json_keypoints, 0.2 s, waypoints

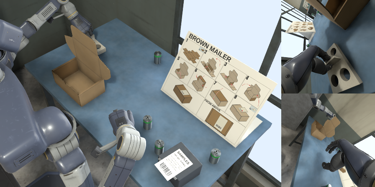R 297 -226 964, 28 26 -93, 33 88 34, 42, tips 15 18 125, 24 75 126, 6 75 126, -10 40 66, -21 39 60. L 580 376 853, 29 -2 -96, 6 100 0, 1, tips 15 -37 124, 24 -52 126, 6 -52 125, -10 -40 60, -21 -40 54. Base. Camera -82 -747 1864, 45 49 -75, 73 -68 0
{"right": {"points": [263.7, -257.0, 1075.2, 286.7, -253.4, 953.4, 307.3, -198.9, 974.7], "thumb": [14.7, 18.0, 124.6], "index": [23.6, 75.0, 125.5], "middle": [6.1, 74.9, 125.6], "ring": [-9.6, 39.9, 65.8], "little": [-21.1, 39.0, 59.6]}, "left": {"points": [545.7, 378.0, 968.2, 581.0, 386.0, 853.3, 579.8, 365.4, 853.4], "thumb": [15.0, -36.5, 123.8], "index": [23.9, -52.2, 125.6], "middle": [6.4, -52.2, 124.9], "ring": [-9.8, -40.1, 60.1], "little": [-21.2, -39.9, 54.2]}, "base": [0.0, 0.0, 0.000]}

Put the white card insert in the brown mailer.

{"right": {"points": [263.6, -257.1, 1075.1, 286.6, -253.8, 953.3, 307.4, -198.6, 974.9], "thumb": [14.7, 18.1, 124.6], "index": [23.5, 75.8, 125.6], "middle": [6.0, 75.4, 124.9], "ring": [-9.7, 40.3, 66.1], "little": [-21.4, 39.5, 59.2]}, "left": {"points": [538.8, 384.1, 988.4, 574.1, 392.2, 873.5, 572.9, 371.7, 873.5], "thumb": [17.8, -56.1, 116.2], "index": [21.7, -42.5, 121.6], "middle": [5.0, -43.6, 120.3], "ring": [-9.9, -40.2, 58.9], "little": [-21.3, -41.1, 51.5]}, "base": [0.6, -0.5, -0.001]}
